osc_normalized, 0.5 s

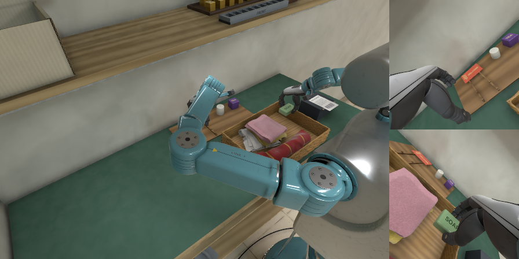R 487 -207 113, 1 0 -100, 100 4 1, 40, tips 15 18 124, 21 73 126, 4 73 125. L 615 194 173, 0 0 -100, -100 -1 0, 77, tips 15 -1 125, 21 -93 126, 4 -93 125. Base. Camera -44 610 794, 65 -38 -66, -55 -84 -6

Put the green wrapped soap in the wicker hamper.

[-0.213, -0.023, -0.378, 0.000, 0.000, 0.000, 0.47, 0.000, 0.000, 0.000, 0.000, 0.000, 0.000, 0.000, 0.000, 0.000, 0.000, 0.000, 0.000, 0.000, 0.000, 0.000, -0.61, 0.000, 0.000, 0.000, 0.000, 0.000, 0.000, 0.000, 0.000, 0.000, 0.000, 0.000, 0.000]
